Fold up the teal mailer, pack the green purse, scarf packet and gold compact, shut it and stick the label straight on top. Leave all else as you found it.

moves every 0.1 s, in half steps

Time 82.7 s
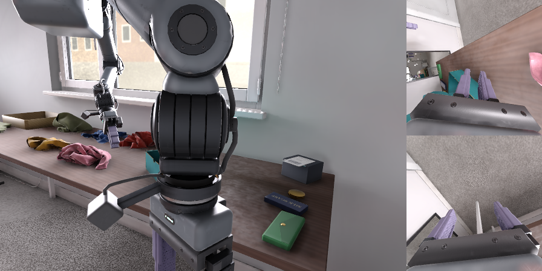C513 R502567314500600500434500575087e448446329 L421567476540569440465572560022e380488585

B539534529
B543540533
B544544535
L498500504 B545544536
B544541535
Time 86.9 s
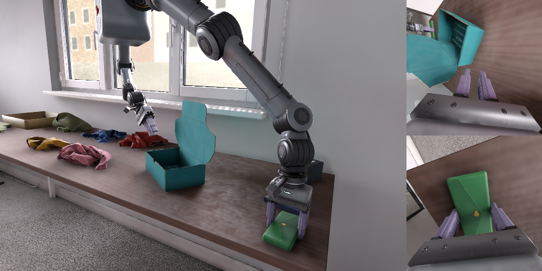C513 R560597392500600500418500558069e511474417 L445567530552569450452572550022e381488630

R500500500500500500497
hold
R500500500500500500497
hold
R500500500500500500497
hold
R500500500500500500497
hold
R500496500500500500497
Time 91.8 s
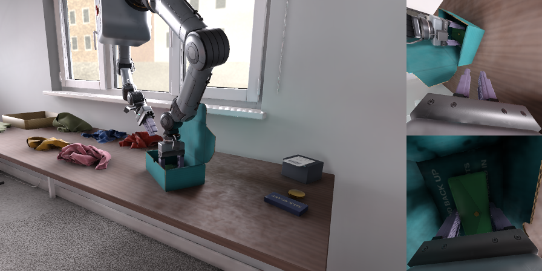C513 R473595477500600500413500451065e504482417 L445567530552569450452572550022e381488630

hold
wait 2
R500500500
hold
hold
R500454500
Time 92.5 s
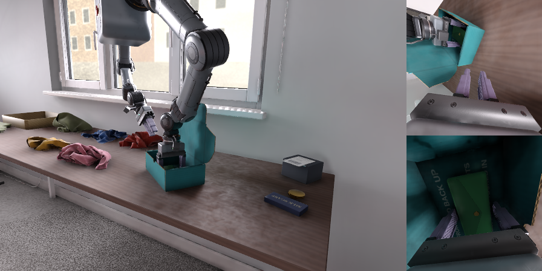C513 R473595477500600500413500451081e504482417 L445567530552569450452572550022e381488630

R500410500
R502394499e515458474
R503402493
R517440463500498500500
R534480425498496501500
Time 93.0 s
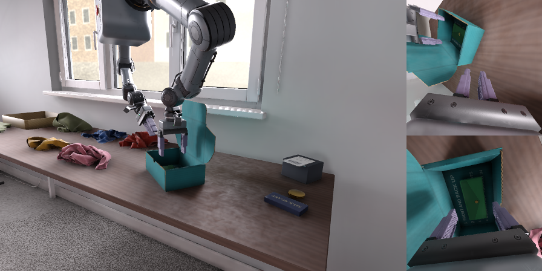C513 R474573474500600501413501451081e506470408 L445567531552569450452572550022e381488630

R540498405498494501500
R542500408
R542500411500496500500
R540500409500494500500
R541500407500494500500
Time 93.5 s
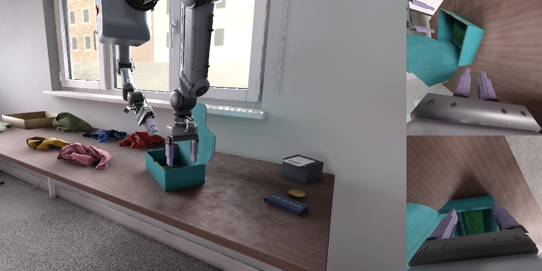C513 R486573449500600500415500447081e499450393 L445567530552569450452572550022e381488630

R542500408502496499500
R542500411502496499500
R544500412500496500500
R553500418500494500500
R564500432500494500500
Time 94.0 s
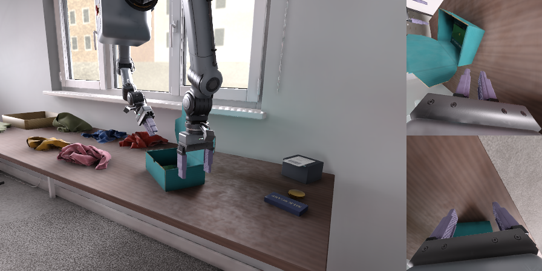C513 R500573422500600500419500442081e493437386 L445567530552569450452572550022e381488630

R581500460499496498500
R593500487499496498500
R600502506500494500500
R599502512
R599502512498496501500
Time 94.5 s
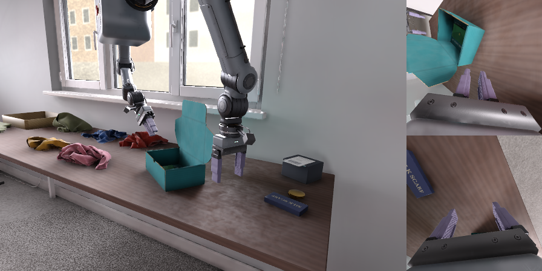C513 R526573420500600500421500439081e497440389 L445567530552569450452572550022e381488630

R599500512498494501500
R600500514500494500500e539528532
R599502512499496498500
R600502514499496498500
R597502513500494500500
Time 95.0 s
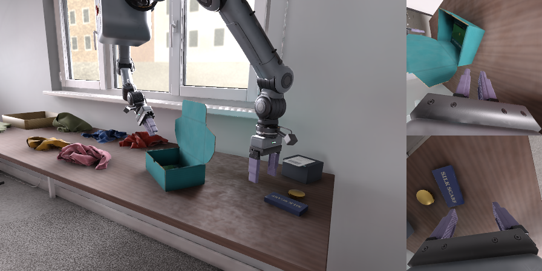C513 R553574424500600500424500435081e507449398 L445567530552569450452572550022e381488630

R597506513500494500500
R592516512499496498500
R566546509499498498500
R535570504
R510552501
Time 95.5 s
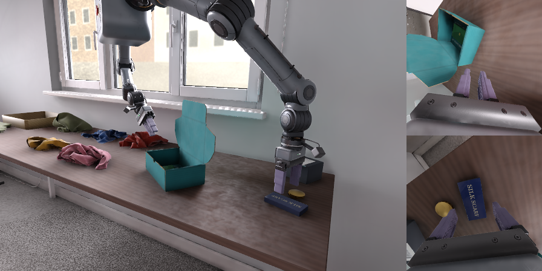C513 R571584426500600500426500433081e518462416 L445567530552569450452572550022e381488630

R501518497
hold
R501500497
hold
R500506500500498500497
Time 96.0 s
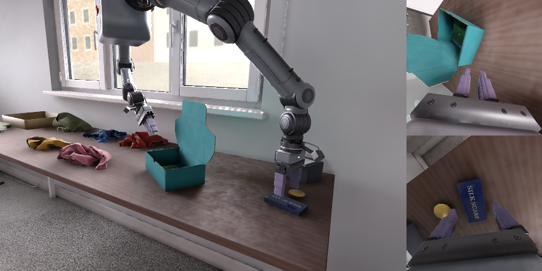C513 R571585426500600500426500433081e518463417 L445567530552569450452572550022e381488630

R501534497500496500496
R502564496500494500500
R500560500
R500536500500498500497
R502514496
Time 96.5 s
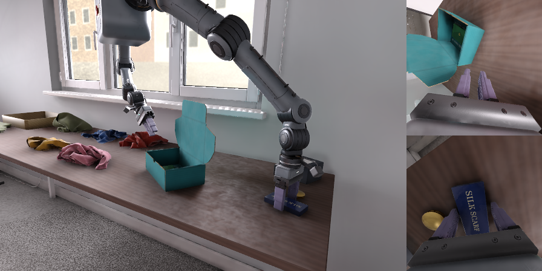C513 R571597425500600500428500430074e518473429 L445567530552569450452572550022e381488630

R502504499500500500497
hold
R500500500500500500497
hold
R500500500499500498497
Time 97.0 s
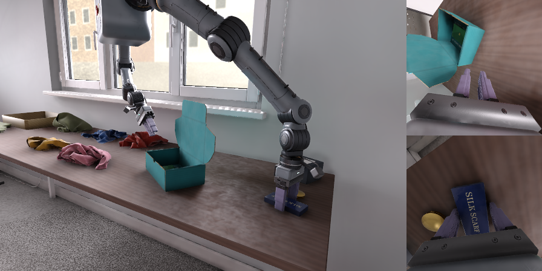C513 R571597425500600500428500430065e519474430 L445567530552569450452572550022e381488630

R500500500
R499500498500500500497
hold
R500500500500500500497
hold
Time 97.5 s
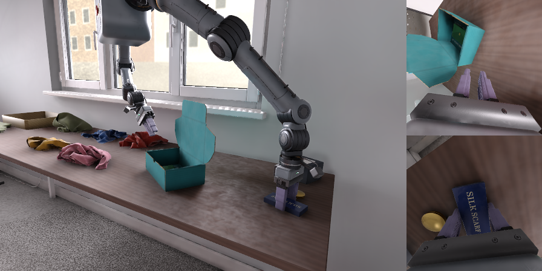C513 R571597425500600500428500430059e518473429 L445567530552569450452572550022e381488630

R500500500500500500497
hold
hold
R500500500500500500497
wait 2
R500496500
R500488500
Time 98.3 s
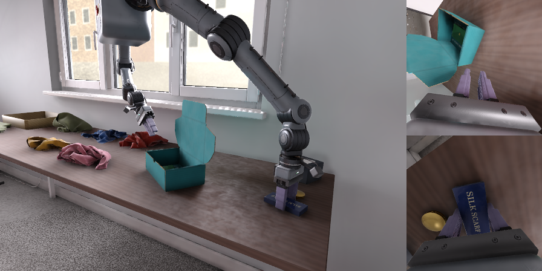C513 R571596425500600500428500430056e518473428 L445567530552569450452572550022e381488630

R502454499
R502420499
R502402496
R493408500
R457440498501502502500
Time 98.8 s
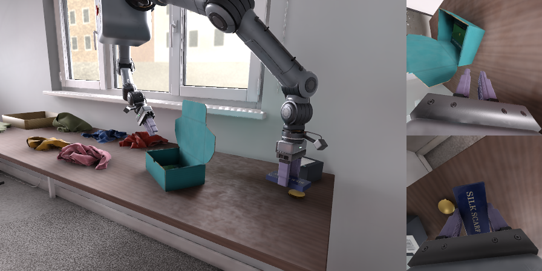C513 R570575425501600500428500430056e516458412 L445567530552569450452572550022e381488630

R420474493501504502500
R401490488501506502500
R402492490500506500500
R407490489500506500500
R405490490501506502500
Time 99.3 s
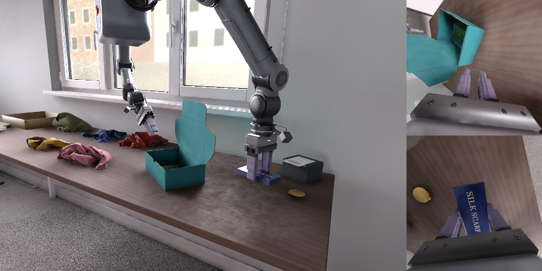C513 R547572423501600499425500434056e504447396 L445567530552569450452572550022e381488630

R402490490501506502500
R404490489
R404490489500504500500
R405490490500506500500
R404490489501506502500
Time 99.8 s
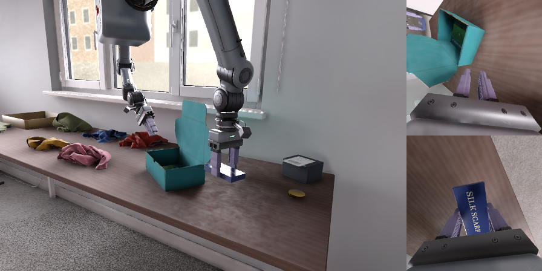C513 R517569420500600499421500438056e495436387 L445567530552569450452572550022e381488630

R404490493503506501500
R407492510500506500500
R417494532500506500500
R433496560500506500500
R447498577500504500500
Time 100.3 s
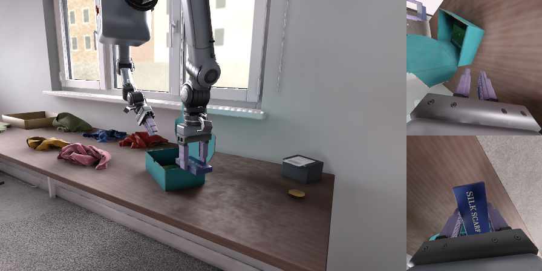C513 R495567428500600500418500443056e492433385 L445567530552569450452572550022e381488630

R456500588501504502500
R460500591501506502500
R460500588500506500500e531556528
R460500588500504500500e535560535
R463500589500504500500
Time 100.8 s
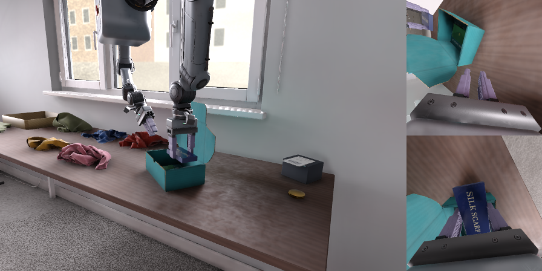C513 R484567452500600500415500447056e499447391 L445567530552569450452572550022e381488630

R457502587500506500500
R460502588500506500500
R462504587500506500500
R468524574500504500500
R474542556
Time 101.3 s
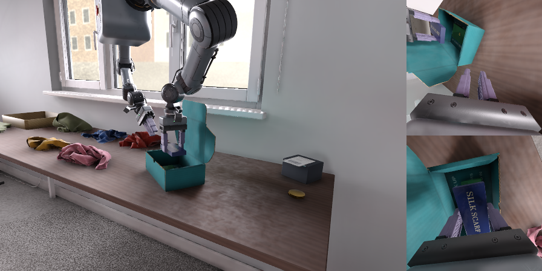C513 R474571475500600500413500451056e506468408 L445567530552569450452572550022e381488630

R485530528
R495510508
R502500499500502500500
hold
hold
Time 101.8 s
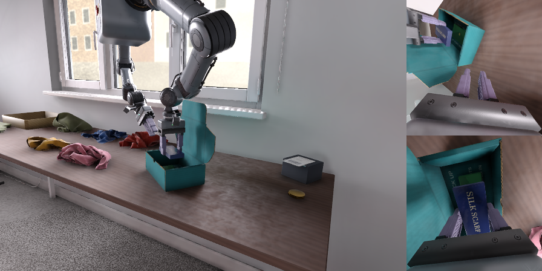C513 R473573477500600500413500451056e506474412 L445567530552569450452572550022e381488630

R499532498
R501564497e497518514
R499572498
R501562502
R500546500
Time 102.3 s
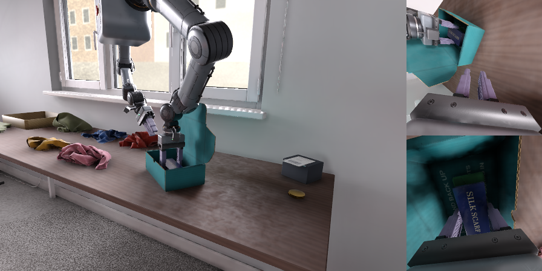C513 R473589477500600500413500451056e505478415 L445567530552569450452572550022e381488630

R500528500500500500516
R502512499
hold
hold
hold
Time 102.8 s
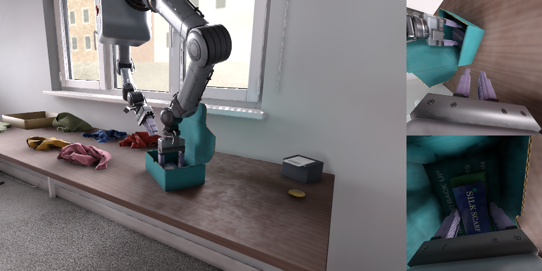C513 R473591477500600500413500451069e505480416 L445567530552569450452572550022e381488630

hold
hold
hold
R500464500
R500428500
R502414499
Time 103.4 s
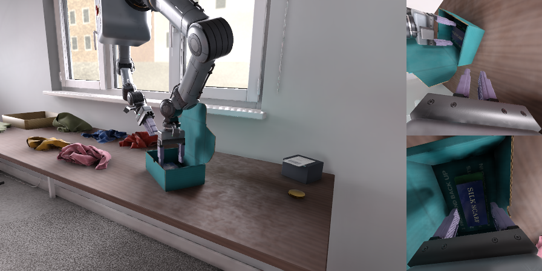C513 R473584477500600500413500451072e505477414 L445567530552569450452572550022e381488630

R503422493500502500509
R518452461502516499500
R536484424505532497500
R544498403507540496500
R545500404507540496500
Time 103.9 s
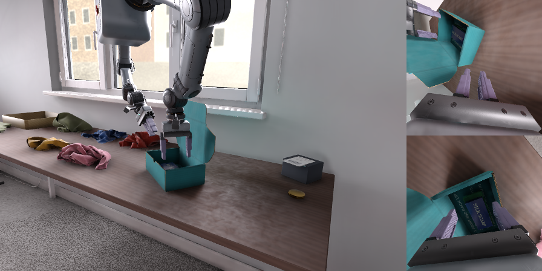C513 R480573460503600503404503474081e501460398 L445567530552569449452572550022e381488630

R545500409507540496500
R545500409507540496500
R546500406507540496500
R546500406507540496500
R546500406507540496500
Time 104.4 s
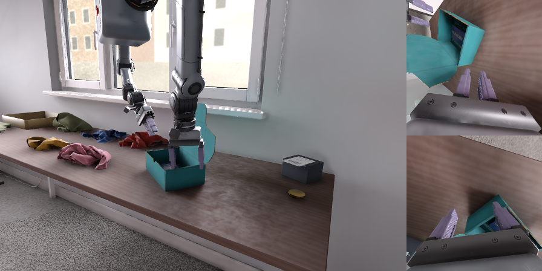C513 R493573435508599507401508512081e494441387 L445567530552569450452572550022e381488630

R548500410507540496500
R563500426507544496500
R580500451507546496500
R594500485507546496500
R598500515507542496500
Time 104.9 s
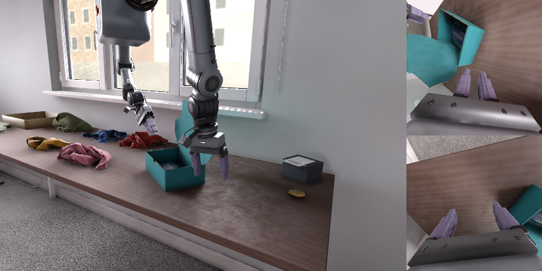C513 R511573421515598509413509548081e492434385 L445567530552569450452572550022e381488630

R600500530507540496500
R602500531507540496500
R600500533505540497500
R600500533505540497500
R600500533507540496500e533532527
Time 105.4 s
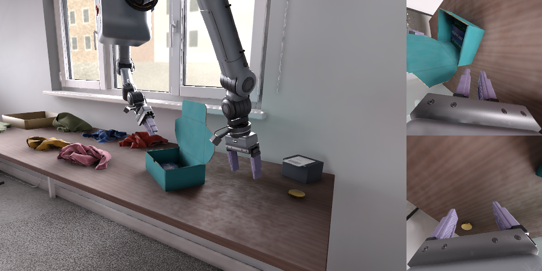C513 R538573430522597508438508578081e497442390 L445567530552569450452572550022e381488630

R599500531507540496500
R602498529505540497500
R598500529505538497500
R599498531506538494500
R599500531507540496500
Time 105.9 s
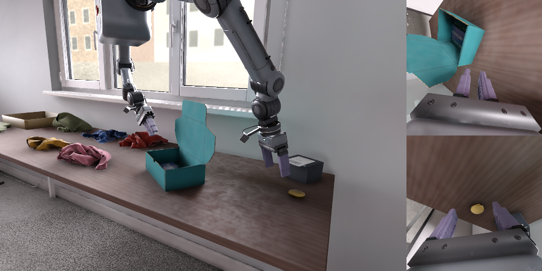C513 R568573439528596504475503597081e507452399 L445567530552569450452572550022e381488630

R598504529507544496500
R589514527505542497500e540540562
R564544520503526498500e534546566
R538568512501510497500e522552562
R511554503
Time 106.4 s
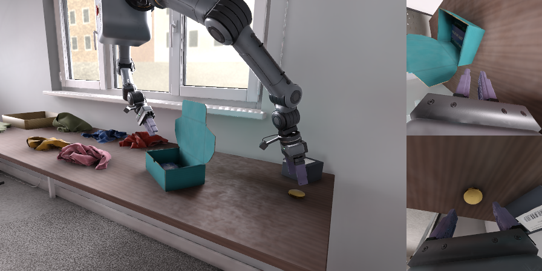C513 R586581444531595500500500600081e516465416 L445567530552569450452572550022e381488630

hold
hold
R501500497
R498508501500498500497
R500536500
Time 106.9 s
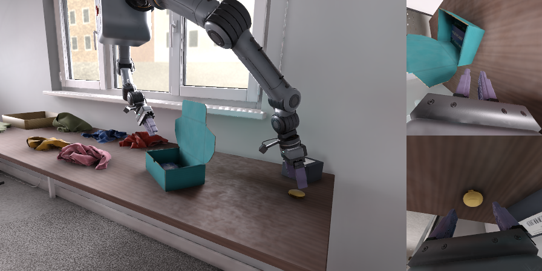C513 R586584444531595500499500600081e516467418 L445567530552569450452572550022e381488630

R503562498500500500500
R500558500
R500536500500500500497
R501516497
R502504499500500500497
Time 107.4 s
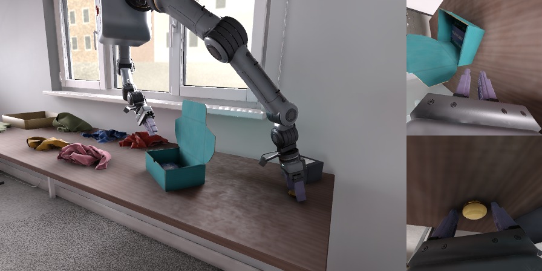C513 R587596444531595500499500600075e516475427 L445567530552569450452572550022e381488630

hold
R500498500500500500497
hold
R500500500500500500497
hold
